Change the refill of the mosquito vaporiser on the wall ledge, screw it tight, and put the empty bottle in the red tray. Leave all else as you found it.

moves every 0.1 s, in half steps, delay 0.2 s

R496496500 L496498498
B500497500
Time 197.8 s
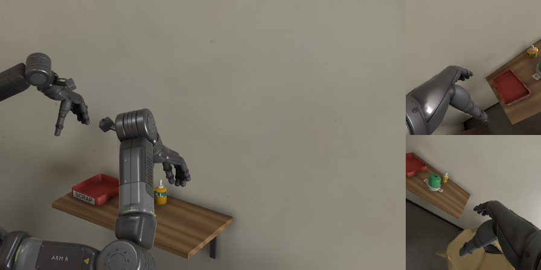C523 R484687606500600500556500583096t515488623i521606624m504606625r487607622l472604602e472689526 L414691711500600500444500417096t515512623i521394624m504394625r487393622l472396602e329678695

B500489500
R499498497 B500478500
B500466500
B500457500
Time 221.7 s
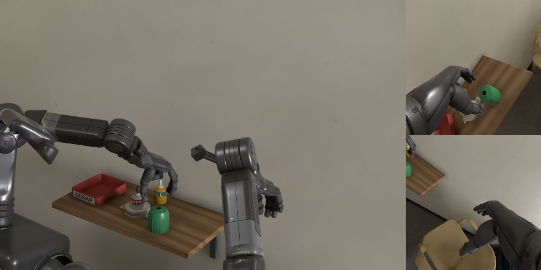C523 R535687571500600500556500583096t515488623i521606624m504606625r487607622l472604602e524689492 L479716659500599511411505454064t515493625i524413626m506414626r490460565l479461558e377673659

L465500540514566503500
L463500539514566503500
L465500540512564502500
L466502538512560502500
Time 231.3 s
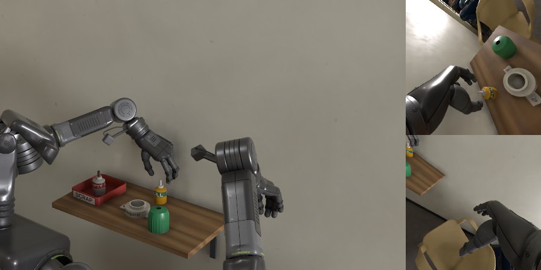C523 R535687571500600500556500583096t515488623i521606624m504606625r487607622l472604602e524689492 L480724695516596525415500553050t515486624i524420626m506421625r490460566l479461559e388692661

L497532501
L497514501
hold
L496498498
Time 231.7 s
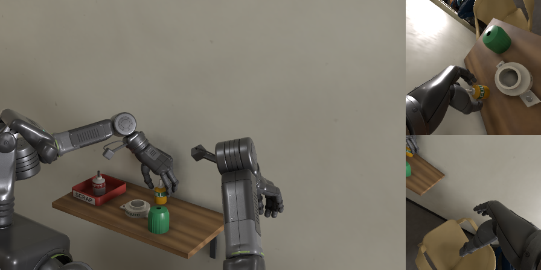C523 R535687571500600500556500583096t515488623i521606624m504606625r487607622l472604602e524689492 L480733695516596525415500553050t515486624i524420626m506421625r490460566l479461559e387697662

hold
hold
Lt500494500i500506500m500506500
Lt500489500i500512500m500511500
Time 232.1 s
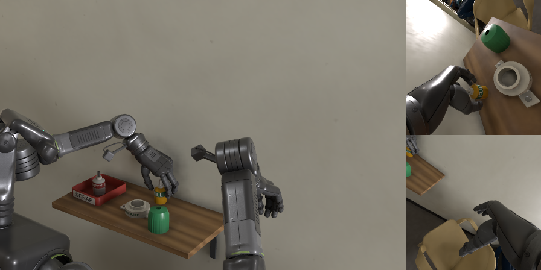C523 R535687571500600500556500583096t515488623i521606624m504606625r487607622l472604602e524689492 L480733695516596525415500553050t515486624i524420626m506421625r490460566l479461559e386697662

Lt500488500i500513500m500512500
Lt500490500i500507500m500507500
Lt500501500m500501500
Lt501496499i499503499m500501499
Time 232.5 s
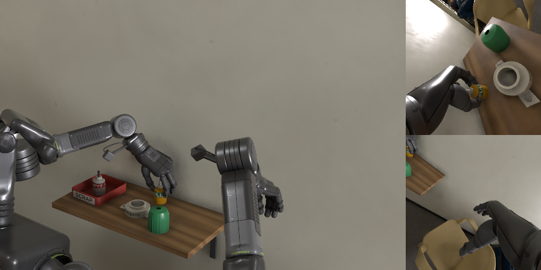C523 R535687571500600500556500583096t515488623i521606624m504606625r487607622l472604602e524689492 L480733695516596525415500553032t515478625i524431626m506431626r490460566l479461559e386697662

Lt501491498i499506498m500504498r500500497l501499498
Lt501488497i499506498m500505498
L498486499r500500497l501499497
L498464499t501488498i499507499m500506499r500500497
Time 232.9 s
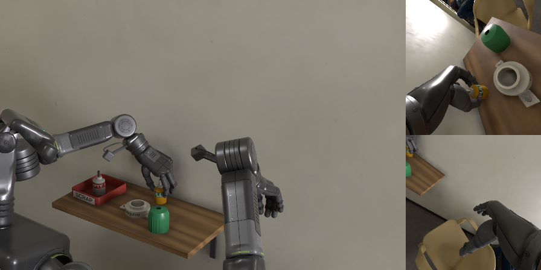C523 R535687571500600500556500583096t515488623i521606624m504606625r487607622l472604602e524689492 L480733695516596525415500553031t515477624i524432625m506431625r490460563l479460558e387697662

L490444490t501488498r500500497l500500498
L476438478r500500497l500500498
L459448462e441474516
L445474446i499507498r500499497l500499498e421484521
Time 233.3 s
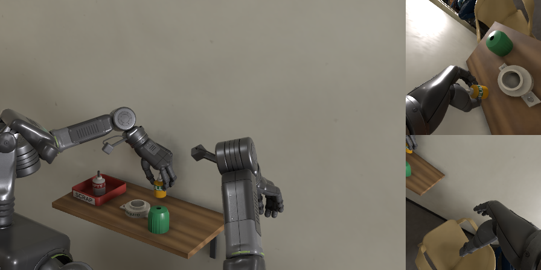C523 R535687571500600500556500583096t515488623i521606624m504606625r487607622l472604602e524689492 L478724693516596525415500553030t515477624i524432626m507432625r490460560l479460555e384693662

L440494438e413498519
L446502444e432500513
L459510458r499499498l500499498
L477518476
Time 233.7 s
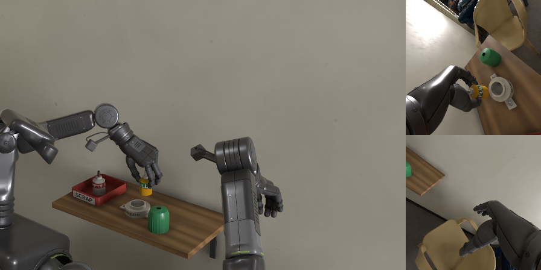C523 R535687571500600500556500583096t515488623i521606624m504606625r487607622l472604602e524689492 L467722682516595525415500553030t515477624i524432626m507432625r490459558l479459553e368691666

L490520490
Lr500498499
L498500499
hold
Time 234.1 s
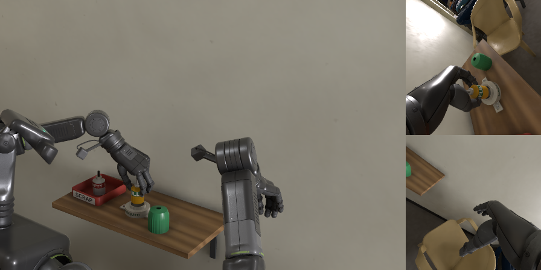C523 R535687571500600500556500583096t515488623i521606624m504606625r487607622l472604602e524689492 L464725679516596525415500553030t515477625i524432626m507432625r490459556l478458551e364692667

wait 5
L496500498
L498504499
L498508499
L498510499
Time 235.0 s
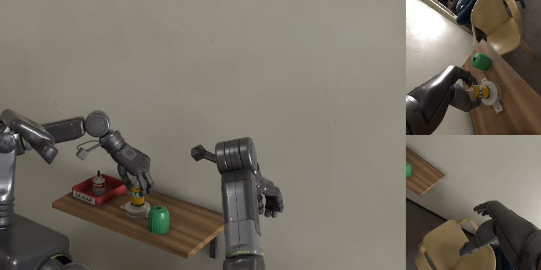C523 R535687571500600500556500583096t515488623i521606624m504606625r487607622l472604602e524689492 L464725678516596525415500553030t515477625i524432626m507432625r490457556l478458551e364692667

L496510498
L496510500
L496508500
L497508501
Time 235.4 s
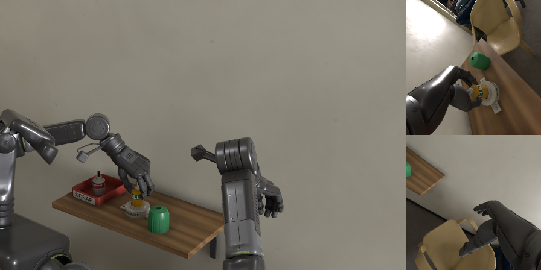C523 R535687571500600500556500583096t515488623i521606624m504606625r487607622l472604602e524689492 L465728678516596525415500553030t515477625i524432626m507432625r490457556l478458551e363694667

L498510499
L498510499
L496508498
L496504500
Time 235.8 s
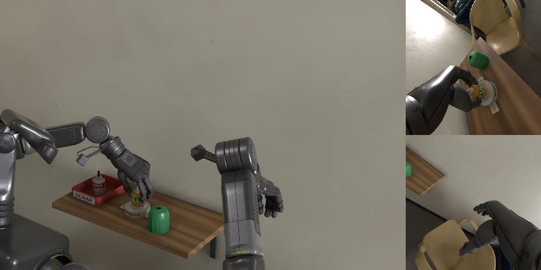C523 R535687571500600500556500583096t515488623i521606624m504606625r487607622l472604602e524689492 L465730678516596525415500553030t515477625i524432626m507432625r490457556l478458551e363695667

hold
Lt502488497m499505498
L498498499
hold
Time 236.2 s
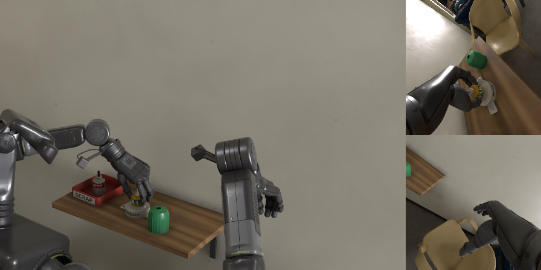C523 R535687571500600500556500583096t515488623i521606624m504606625r487607622l472604602e524689492 L464731678516596525415500553030t515477624i524432626m507432625r490457556l478458551e363696667

Lt501493499i500503499m500503499
L498498499500498500500t500499500i500501500m501500500
Lt500501500i500499500m501499500
Lt500501500i500498500m500498500
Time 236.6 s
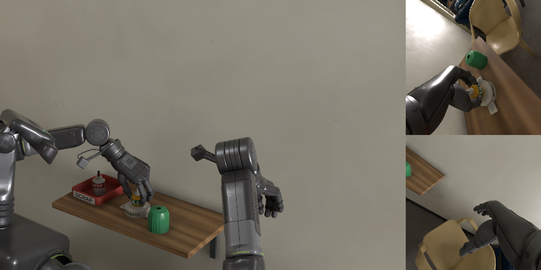C523 R535687571500600500556500583096t515488623i521606624m504606625r487607622l472604602e524689492 L465731678516596525415500553031t515478624i524432626m506432625r490457556l478458551e363696667

L496498500500502500500t500502500i500498500m500498500
L496498500500504500500t500502500i500497500m500497500
L497496501t500507500i500491500m500492500r500501502l500501501
L498492499t500512500i500487500m500487500r500502506l500501503
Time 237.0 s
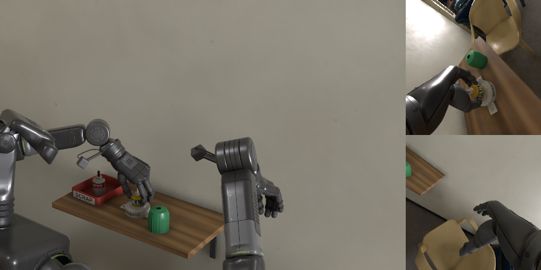C523 R535687571500600500556500583096t515488623i521606624m504606625r487607622l472604602e524689492 L464731678516596525415500553036t515480624i524429626m506429625r490457556l478458551e363696667

L498480499498492499500t500514500i499484500m500485500r500501504l500501503
L498464499496478498500t500510500r500503504l501501506
L498446499492462498500t500505500r500502504l501501505e491458495
L498428499490450497500e495444493
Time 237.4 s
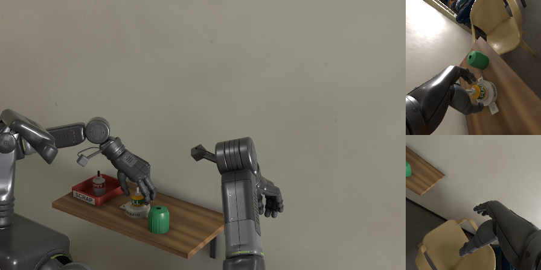C523 R535687571500600500556500583096t515488623i521606624m504606625r487607622l472604602e524689492 L465728678514596524412501548065t515493625i524413626m507414625r490459561l478460555e363694667

L505432491488442496500e498442490
L516456479486436497500r500500502l500500501
L527482467486434497500
L532494458486434497500r500499501
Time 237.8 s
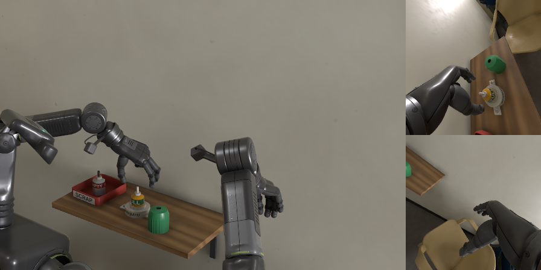C523 R535687571500600500556500583096t515488623i521606624m504606625r487607622l472604602e524689492 L466716676507598521401505509069t515495625i523411626m507412625r490461564l479460559e362682665

L531500455486436497500r500499501
L532500453486434497500
L533500456487434495500e560460473
L532500458487436495500
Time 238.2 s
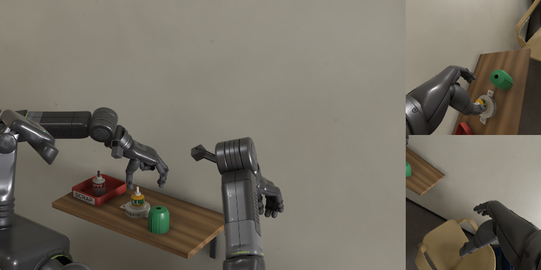C523 R535687571500600500556500583096t515488623i521606624m504606625r487607622l472604602e524689492 L473716667501599512408505462069t515495625i523411626m507412625r490460566l479460559e371675662

L530500461488438498500
L525502466488446498500
L516508474490458497500
L508518484495470497500
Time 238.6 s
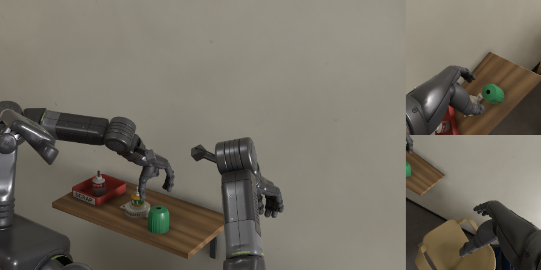C523 R535687571500600500556500583096t515488623i521606624m504606625r487607622l472604602e524689492 L480717659499600503432502426069t515495625i523411626m507412625r490460566l479460559e384669655

L502520492496480498500
hold
hold
L498498499500500500500
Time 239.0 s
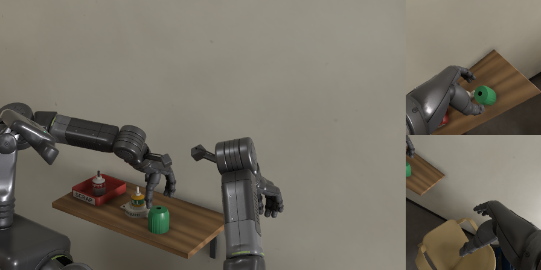C523 R535687571500600500556500583096t515488623i521606624m504606625r487607622l472604602e524689492 L481720657500600500445500417069t515495625i523411626m507412625r490460566l479460559e389669654

hold
hold
hold
L496516500e503500499
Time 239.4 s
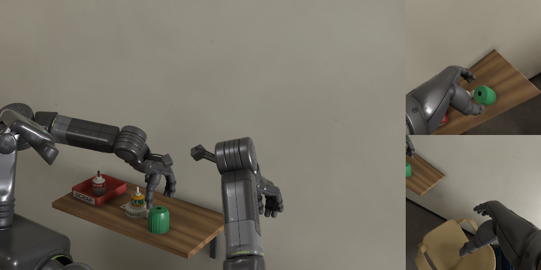C523 R535687571500600500556500583096t515488623i521606624m504606625r487607622l472604602e524689492 L481720657500600500445500416069t515495625i523411626m507412625r490460566l479460559e389669654

L496536500
L496548500
L496550498
L496540500
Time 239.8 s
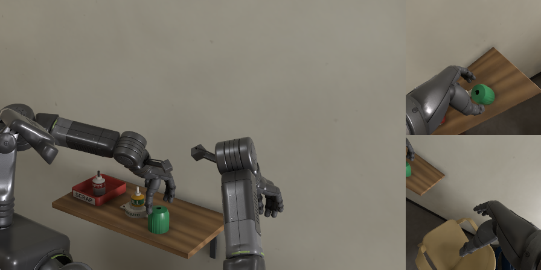C523 R535687571500600500556500583096t515488623i521606624m504606625r487607622l472604602e524689492 L481727657500600500445500417069t515495625i523411626m507412625r490460566l479460559e389671654

L496528500
L496514498
hold
hold
